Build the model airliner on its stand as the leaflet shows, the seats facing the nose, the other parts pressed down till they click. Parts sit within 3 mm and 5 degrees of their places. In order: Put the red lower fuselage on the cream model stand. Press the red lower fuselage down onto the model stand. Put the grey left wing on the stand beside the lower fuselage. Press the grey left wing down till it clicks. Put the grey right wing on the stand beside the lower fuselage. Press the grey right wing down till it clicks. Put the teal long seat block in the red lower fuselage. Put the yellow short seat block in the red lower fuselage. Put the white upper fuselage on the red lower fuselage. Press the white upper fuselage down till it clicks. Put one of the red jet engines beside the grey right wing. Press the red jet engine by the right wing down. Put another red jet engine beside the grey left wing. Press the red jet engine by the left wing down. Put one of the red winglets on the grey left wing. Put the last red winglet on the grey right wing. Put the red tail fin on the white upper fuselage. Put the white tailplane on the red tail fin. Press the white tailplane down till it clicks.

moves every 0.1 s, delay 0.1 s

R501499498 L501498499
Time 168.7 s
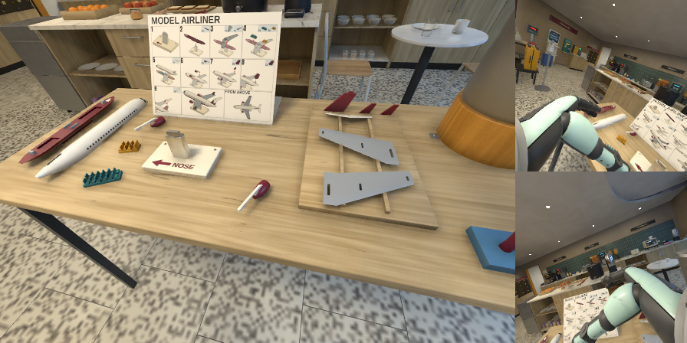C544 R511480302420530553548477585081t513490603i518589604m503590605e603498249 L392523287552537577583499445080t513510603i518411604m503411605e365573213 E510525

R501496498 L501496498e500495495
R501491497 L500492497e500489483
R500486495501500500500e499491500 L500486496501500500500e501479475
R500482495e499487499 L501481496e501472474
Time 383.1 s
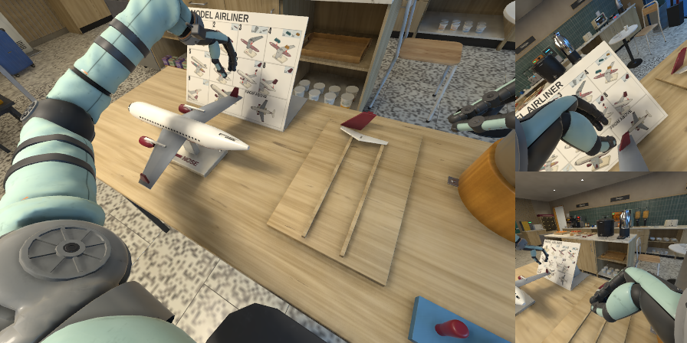C551 R554549308431567526536500593000t511534603i518540605m503541605e621533216 L470570397515599493446502416020t513477605i518444605m503444605e406552327 E532542

R486498476
R485498474
R489498480
R495499491
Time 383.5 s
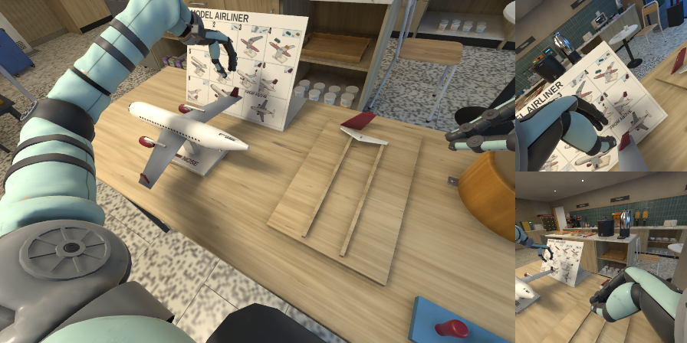C551 R548549299431567527536500593000t511534603i518540605m503541605e621530211 L470570397515599493446502416020t513477605i518444605m503444605e406552328 E532542

R499499498
hold
hold
hold
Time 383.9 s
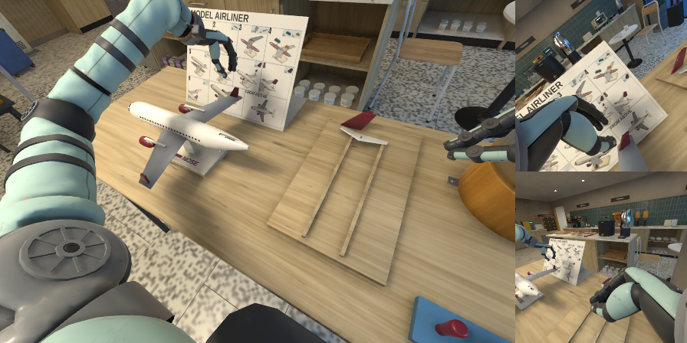C551 R547549298431567526536500593000t511534603i518540605m503541605e621530211 L470570397515599493446502416020t513477605i518444605m503444605e406552327 E532542

hold
R501498497
hold
hold
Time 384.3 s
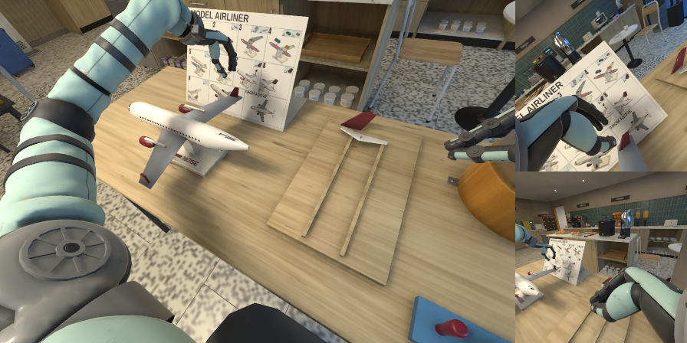C551 R548549297431567526536500593000t511534603i518540605m503541605e621530211 L470570397515599493446502416020t513477605i518444605m503444605e406552327 E532542

hold
B500496500
B500484500
B500469500
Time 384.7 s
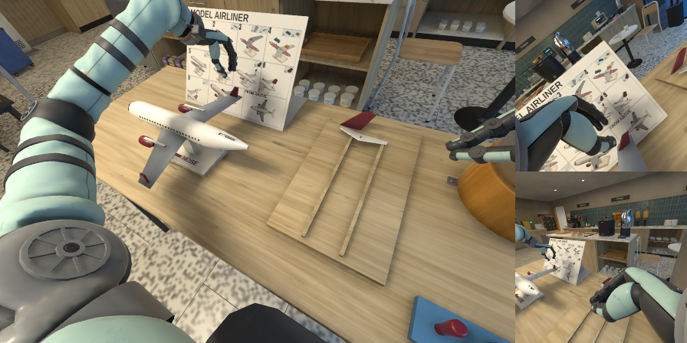C552 R548548297431568526535500594000t511534603i518540605m503541605e623530209 L470571397515599492446502416020t513477605i518444605m503444605e408552326 E532542

L506495495500500501500 B500457500
B501449499
B501448499
B500453500
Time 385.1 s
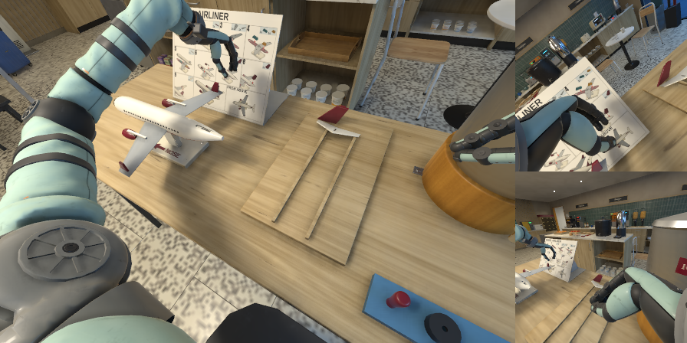C551 R548549297430567526536500593000t511534603i518540605m503541605e620530210 L470569397514599493446501416020t513477605i518444605m503444605e405552328 E532542

B500463500
B500478500
hold
hold
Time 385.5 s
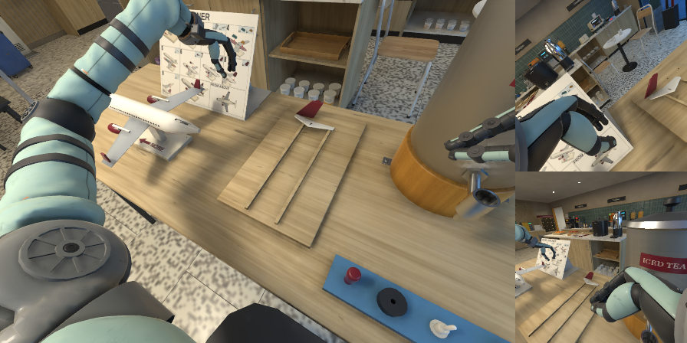C551 R547549298430567526536500593000t511534603i518540605m503541605e619530212 L469569398514599493446501416020t513477605i518444605m503444605e404552329 E532542

hold
hold
hold
Ri500501500
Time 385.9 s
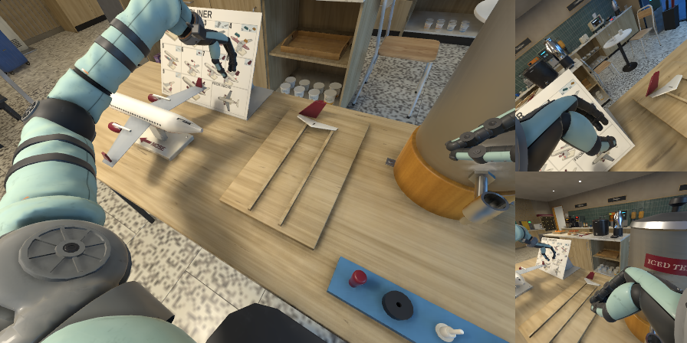C551 R548549297431567526536500593000t511534603i518540605m503541605e621530210 L470570397514599492446501416020t513477605i518444605m503444605e406552327 E532542

hold
hold
L508498501499501498500t500501500i500499500m500499500
L520497502497501497500t500502500i500498500m500498500
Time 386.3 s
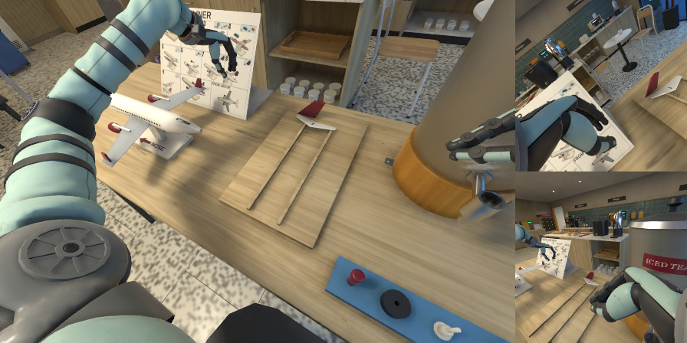C551 R548549297431567526536500593000t511534603i518540605m503541605e621530210 L470570397515599492446501416020t513477605i518444605m503444605e406552328 E532542

L530501503496501495500
L537508504496502494500
L543513505496502494500
L546517506495501494500
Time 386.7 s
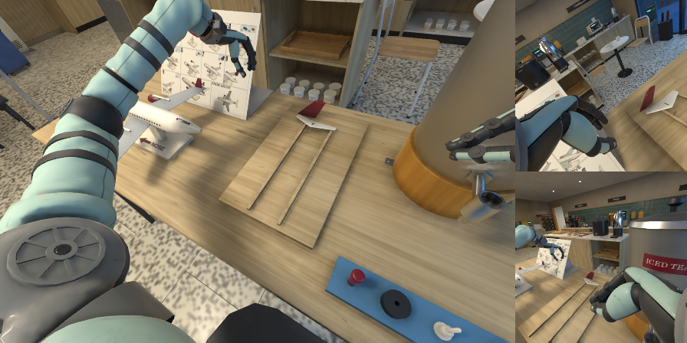C551 R548549297431567526536500593000t511534603i518540605m503541605e621530211 L487574400523596484443500418024t513479605i518442605m503442605e420557334 E532542

L546520505495501494500
L546522504496502494500
L543524503496502494500
L538525502496501494500
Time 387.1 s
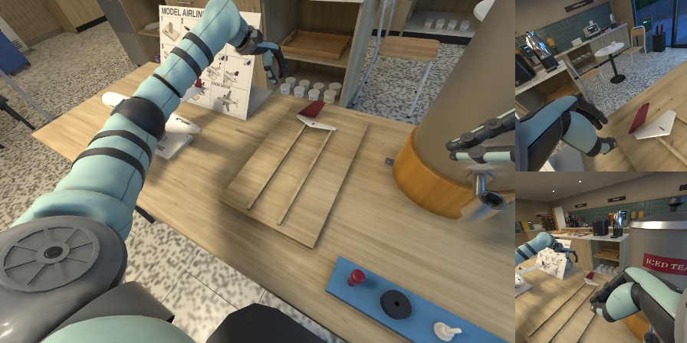C551 R548549297431567526536500593000t511534603i518540605m503541605e621530210 L505582402530592476441498420024t513479605i518442605m503442605e433561337 E532542

L530524500496501494500
L522522498496501494500
L514519497497501496500
L507514497498500497500
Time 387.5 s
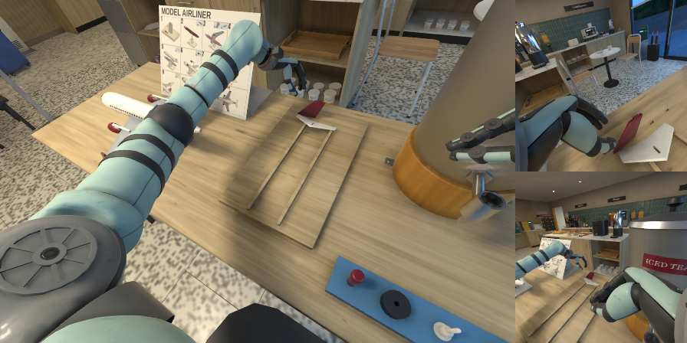C551 R548549297431567526536500593000t511534603i518540605m503541605e621530210 L518593402537588469439497421024t513479605i518442605m503442605e446566337 E532542

L503506498
hold
hold
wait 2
L499499498
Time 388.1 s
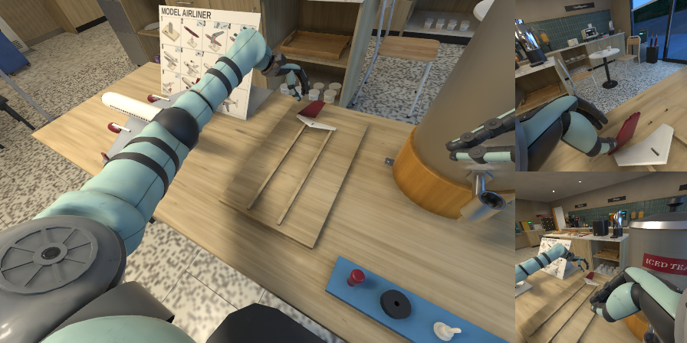C551 R548549297431567526536500593000t511534603i518540605m503541605e621530210 L520596402539586468439498421024t513479605i518442605m503442605e448568337 E532542

hold
L499498499
hold
L499498498
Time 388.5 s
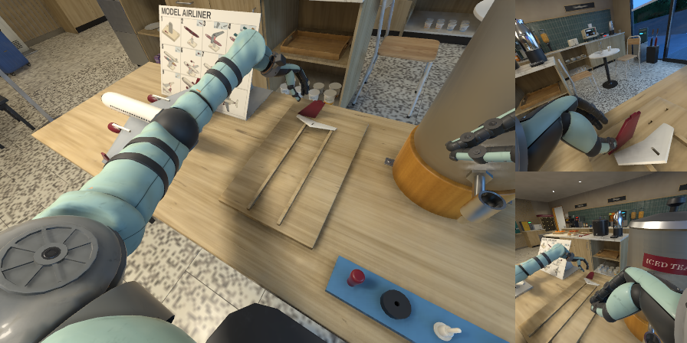C551 R548549297431567526536500593000t511534603i518540605m503541605e621530210 L519596402539586468439498421024t513479605i518442605m503442605e448568337 E532542

hold
L500497498502500502500
L501496497505499505500
L503495496507497508500
L505495494509495510500
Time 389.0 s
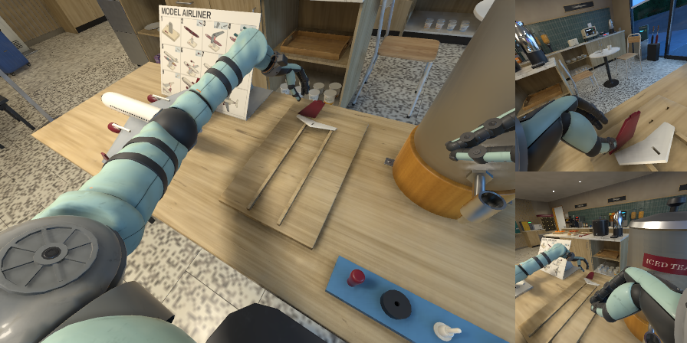C551 R548549297431567526536500593000t511534603i518540605m503541605e621530210 L520596401535589471439498420024t513479605i518442605m503442605e447568337 E532542

L506496494510495511500
L505498495509496511500
L504499495507496509500
L502500496505497507500
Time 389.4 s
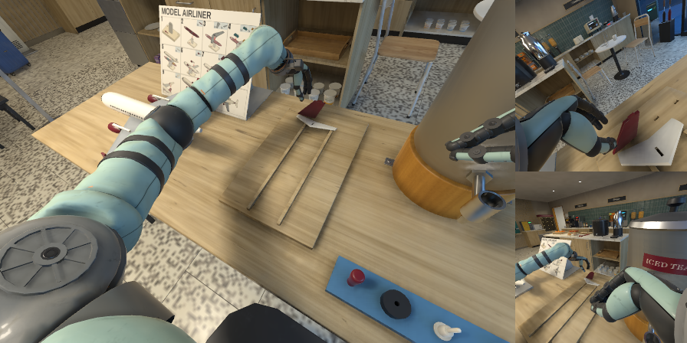C551 R548549297431567526536500593000t511534603i518540605m503541605e621530210 L522596400520597487446500416024t513479605i518442605m503442605e446566337 E532542

L501500498503498505500
hold
hold
hold
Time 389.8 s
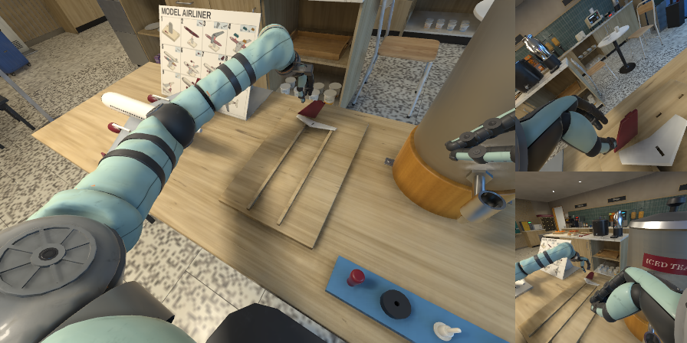C551 R548549297431567526536500593000t511534603i518541605m503541605e621530210 L522596400515599491448500414024t513479605i518442605m503442605e446566337 E532542

L499508498
L500517498
L501519498
Rt501503500 L501518497
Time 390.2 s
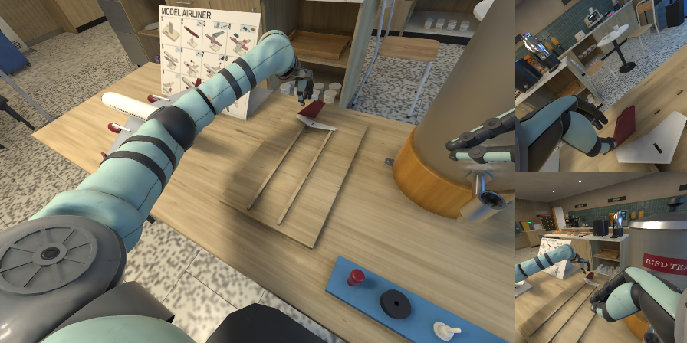C551 R548549297431567526536500593000t511534603i518541605m503541605e621530210 L522601400515599491448500414024t513479605i518442605m503442605e447569337 E532542

L501514497
L501510498
Ri500500499 L500506499
L500502499
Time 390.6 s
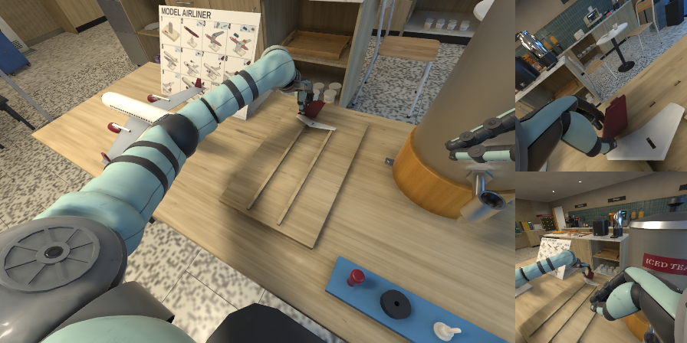C551 R548549297431567526536500593000t511534604i518541605m503541605e621530210 L523608399515599491448500414024t513479605i518442605m503442605e447571336 E532542

L500500499
hold
hold
hold
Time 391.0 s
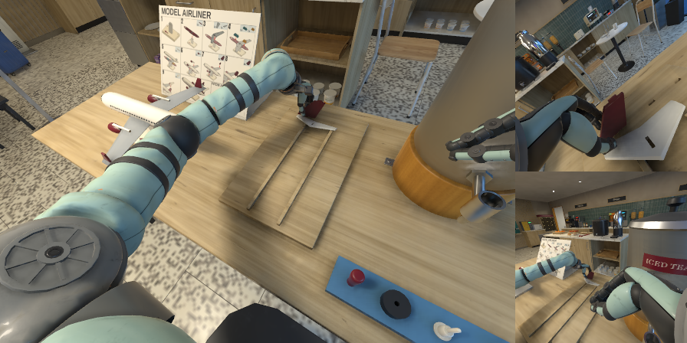C551 R548549297431567526536500593000t511534604i518540605m503541605e621530210 L523609399515599491448500414024t513479605i518442605m503442605e447571336 E532542

Lt500494500i500506500m500505500
hold
Lt500494500i500506500
Lt500495500i500506500m500505500
Lt500495500i500506500m500505500
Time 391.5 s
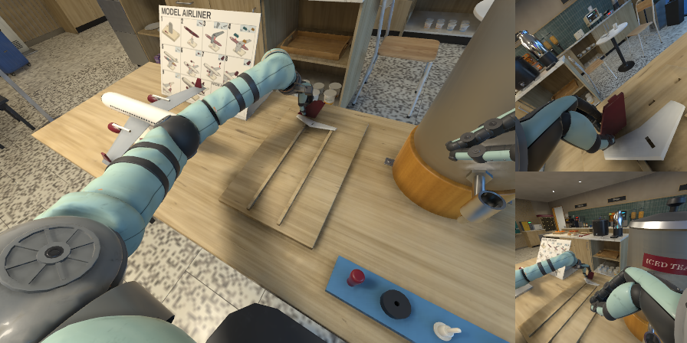C551 R548549297431567526536500593000t511534604i518540605m503541605e621530210 L523609399515599491448500414013t513473605i518448606m503447605e447571336 E532542

Rt501502499 Lt500495500i500506500m500505500
Lt500495500i500507500m500505500
Ri501501500 Lt500498500i500503500m500505500
Lt500500499i500501499m500505500
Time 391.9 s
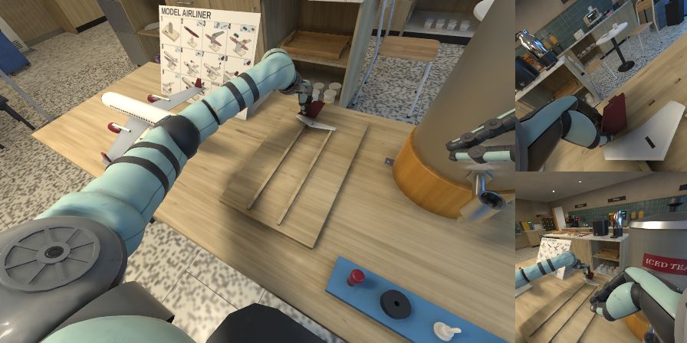C551 R548549297431567526536500593000t511534604i518540605m503541605e621530210 L523608399515599491448500414003t513470605i518454606m503453606e447571336 E532542

Lt500494498i499505498m500500499
Ri500502500 Lt501489497i499507498m500500499
Lt501485495i499509497m500501498
L499497498t501487496m500503499
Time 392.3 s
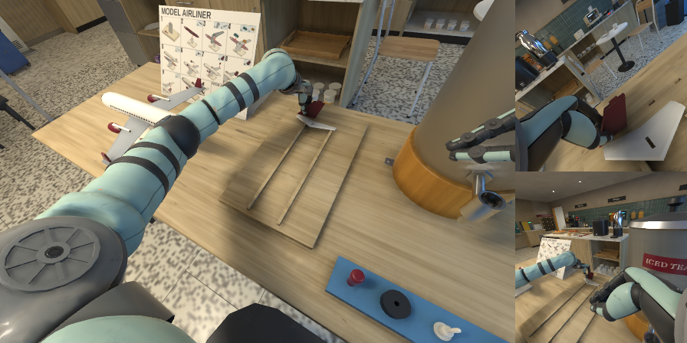C551 R548549297431567526536500593000t511534604i519540605m503541605e621530210 L523609399515599491448500414002t513469605i518454606m503453605e447571336 E532542

L499496498t501489496m500504498
L499494499
L499491499
L499487498
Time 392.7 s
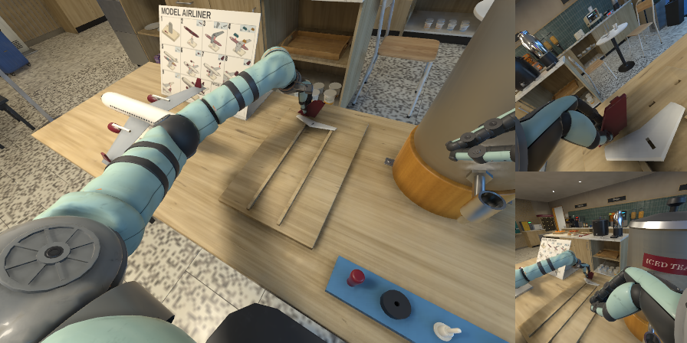C551 R548549297431567526536500593000t511534604i518540605m503541605e621530210 L523607399515598491448500414001t513468605i518455606m503454605e447571336 E532542

L499483499
L499479499
L499477498
L500478498500501500500
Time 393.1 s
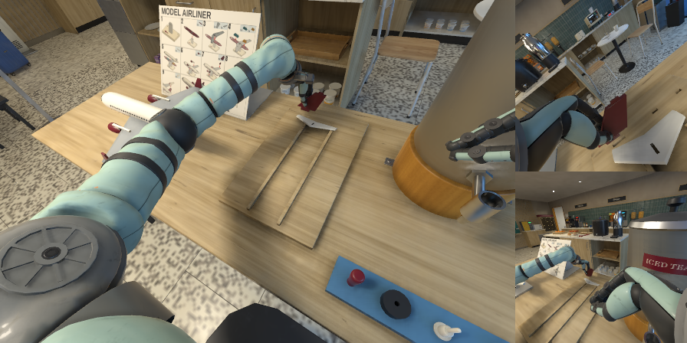C551 R548549297431567526536500593000t511534604i518540605m503541605e621530210 L523600399515598491448500414001t512469605i518455606m503454605e447568337 E532542

L500482499
L499487499
L499493499
hold
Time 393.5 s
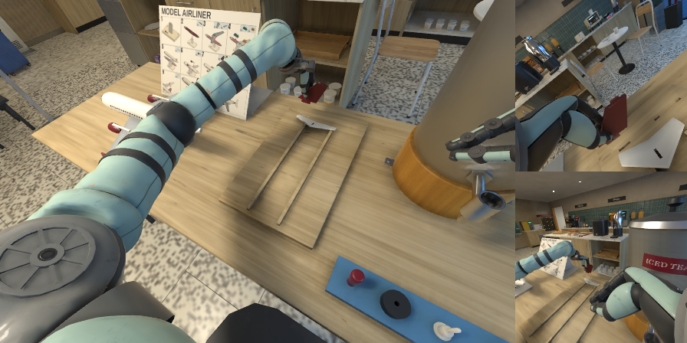C551 R548549297431567526536500593000t511534604i519540605m503541605e621530210 L523593399515599491448500415001t512469605i518455606m503454605e447565338 E532542

hold
L492492496
L483486492
L474483488500499499500
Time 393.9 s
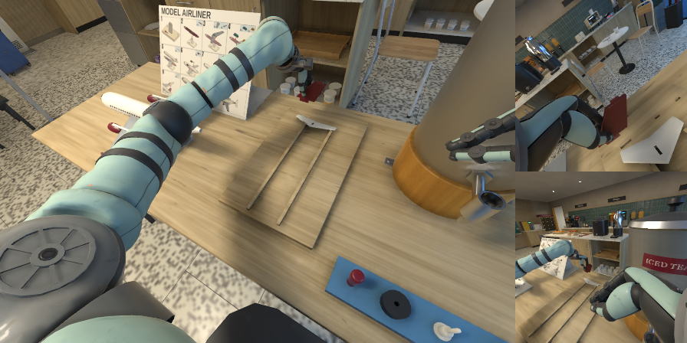C551 R548549297430567526535500593000t511534603i519540605m503541605e621530210 L520591397515599491448500415001t512469605i518455606m503454605e442564337 E532542

L466481485
L460480482
L456480480499499500500
Ri500501500 L454481479
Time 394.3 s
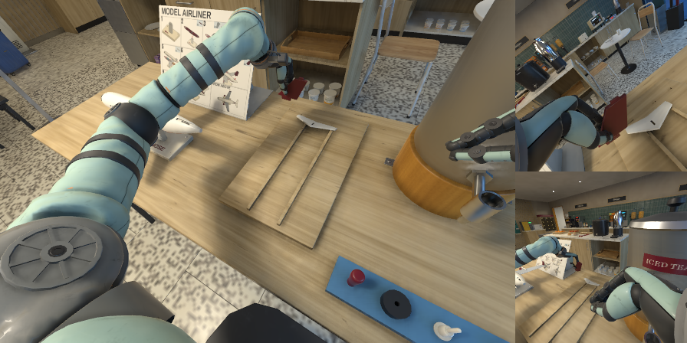C551 R548549297431567526535500594000t511534603i519540605m503541605e621530210 L506584391516598492449502414001t512469605i518455606m503454605e429562336 E532542

L453481479498500499500
L453482479498500499500
L453483480
L452484479499499500500
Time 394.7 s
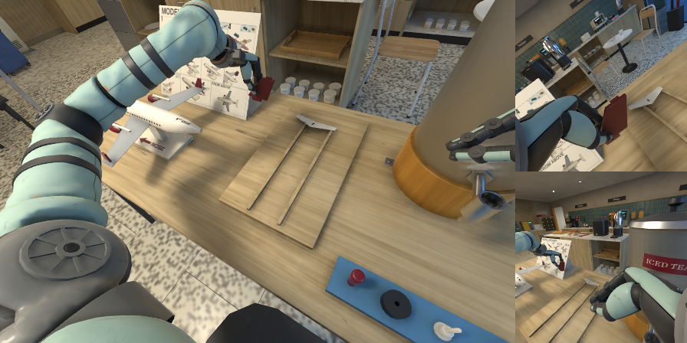C551 R548549297431567526535500594000t511534603i518540605m503541605e621530210 L483576381517598492450501413001t512469605i518455606m503454605e403552325 E532542

L453485479
L461488482e470458467
L469491485498500500500e483440466
L475493486498501500500e502416463
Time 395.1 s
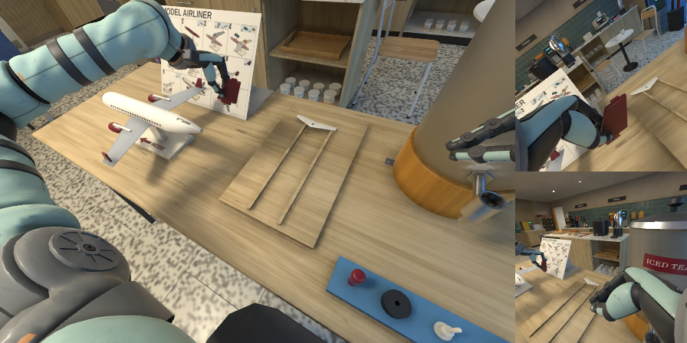C551 R548549297431567526535500594000t511534603i518540605m503541605e621530211 L467572375518598491451501413001t512469605i518455606m503454605e391539314 E532542

L473492485e512422462
Rt500502499 L463491483501499500500
L457493483501498499500
L462499485
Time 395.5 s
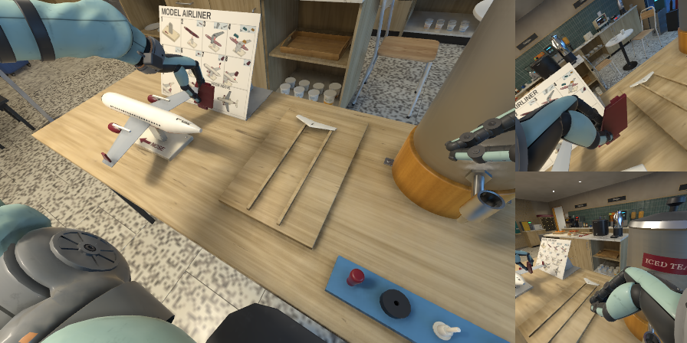C551 R548549298430567526535500594000t511534603i518540605m503541605e621530211 L453569368518598492451501413001t512469605i518455606m503454605e392507297 E532542

L472505488499499500500e491501485
L484510492e493506494
L492509496
hold
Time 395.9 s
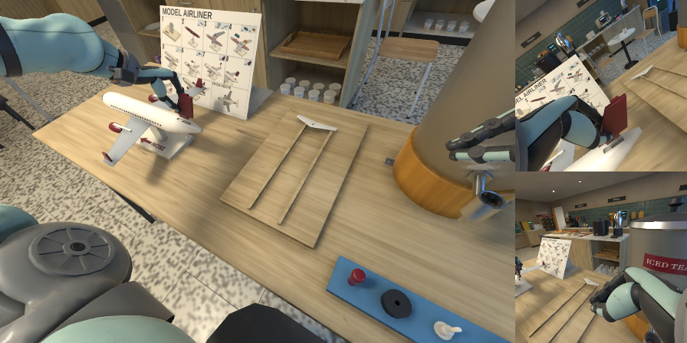C551 R548549298431567526535500593000t511534603i518540605m503541605e622530211 L443572364519598491453501412001t512469605i518455606m503454605e389506288 E532542

hold
L500498498
Rt501503499
L500500498
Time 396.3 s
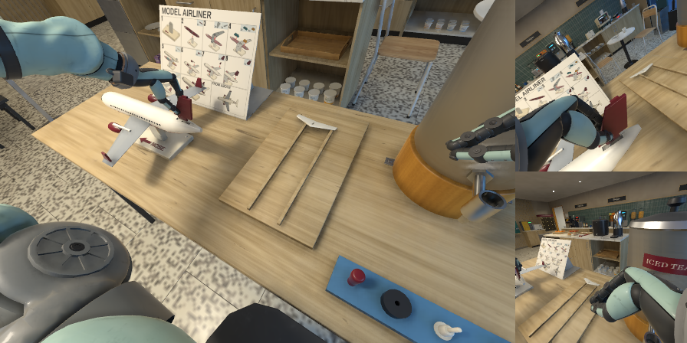C551 R548548297431567526536500593000t511534603i518540605m503541605e621530211 L442573364519598491452501412001t512469605i518455606m503454605e389506287 E532542

L500502498501499499500
L500503498
L500502498
L500502498
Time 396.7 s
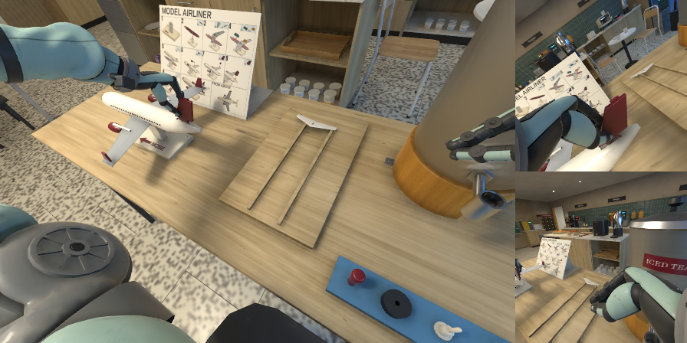C551 R548548297431567526536500593000t511534603i518540605m503541605e621530211 L443575364520598492453502412001t512469605i518455606m503454605e389506287 E532542

L500501499
L500501499
L500501499
L500502499
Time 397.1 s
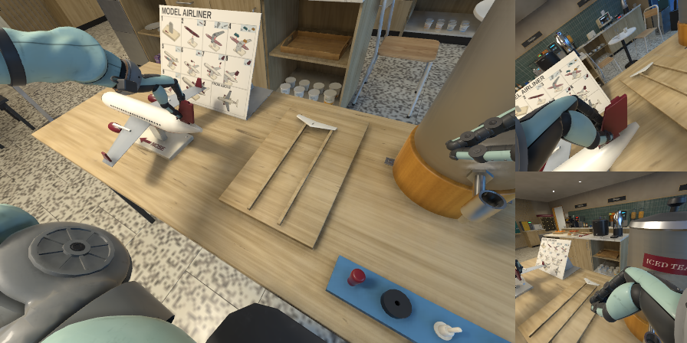C551 R548548297431567526536500593000t511534603i518540605m503541605e621530211 L443576364519598492453502412001t512469605i518455606m503454605e389507288 E532542

L500503498
L500502498
Ri500501500
hold
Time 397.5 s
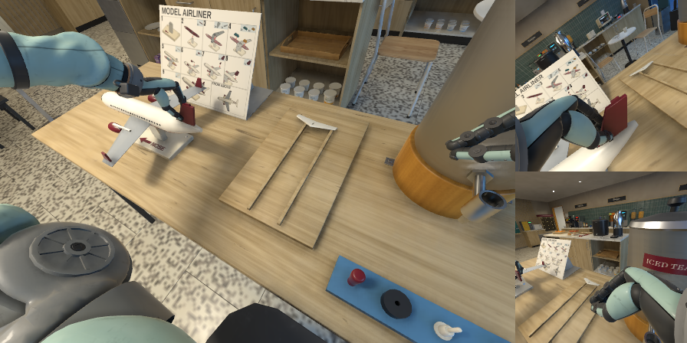C551 R548548297431567526536500593000t511534603i518540605m503541605e621530211 L443578364519598492453502412001t512468605i518455606m503454605e389507288 E532542

hold
L499499499t501486495i499511496
L499500499t502478491i499516493m501507497
L500503498t503473487i498520490m501508496
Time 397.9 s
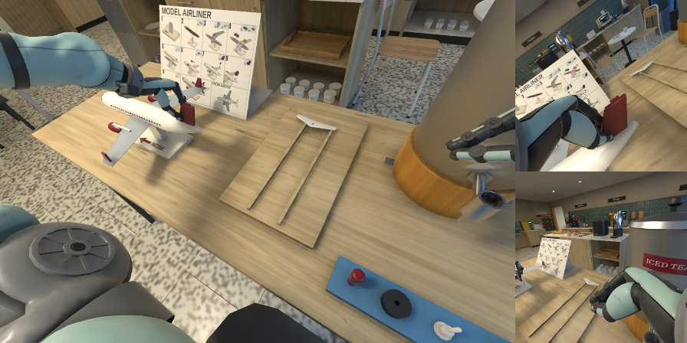C551 R548548297431567526536500593000t511534603i518540605m503541605e621530211 L442578364520598492453502412001t512468605i517455606m503454605e388507288 E532542

L499506498
L499509499
L499511499
L499511499
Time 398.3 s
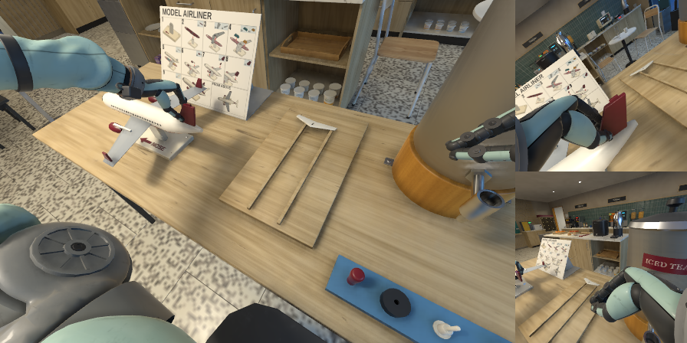C551 R548549298431567526536500593000t511534603i518540605m503541605e621530212 L443579365520598493453503412000t512467604i518456606m504454604e388507290 E532542

L499509499
L499503499
L499497499
L499495498
